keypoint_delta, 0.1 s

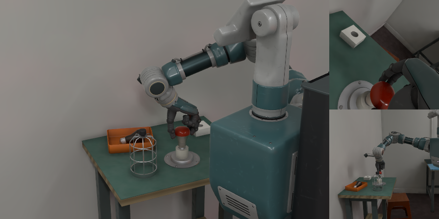R 45 765 1516, 0 100 -1, 85 0 52, 46, tips 16 16 125, 24 77 126, 6 77 125, -10 43 56, -22 42 51. Camera 862, 0 41 91, 100 1 0

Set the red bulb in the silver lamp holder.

R501500500506499476490500524t499492500i500507500m500507500r500498502l500499501
